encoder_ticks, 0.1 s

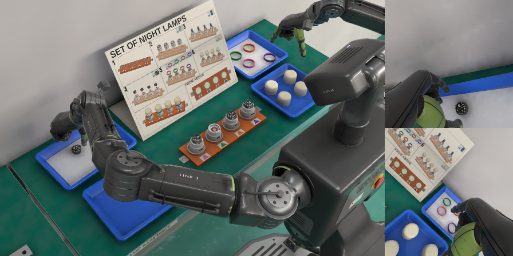R joints 104 78 -80 120 84 -78 34, 432 -308 171, -1 0 -100, 98 18 -1, 72, tips 15 -12 123, 15 106 124, 6 43 74, -10 40 66, -21 39 60. L joints 108 46 -120 71 75 -57 61, 643 389 62, -1 0 -100, -88 -47 1, 37, tips 15 -11 124, 15 -82 125, 7 -43 74, -10 -40 66, -21 -39 59. Torso joints 288. Base. Camera -256 712 1106, 50 -44 -75, -66 -75 0
3228,2931,1136,3418,3006,1163,2437,72,15,-12,123,15,106,124,6,43,74,-10,40,66,-21,39,60,3278,2568,683,2852,2907,1401,2739,37,15,-11,124,15,-82,125,7,-43,74,-10,-40,66,-21,-39,59,288,0,0,2048

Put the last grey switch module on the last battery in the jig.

3228,2931,1136,3418,3006,1163,2437,72,15,-12,123,16,106,124,6,43,74,-10,40,66,-21,38,60,3277,2568,681,2857,2900,1403,2747,35,15,-14,124,15,-79,125,7,-44,74,-10,-40,65,-21,-39,59,288,0,0,2048
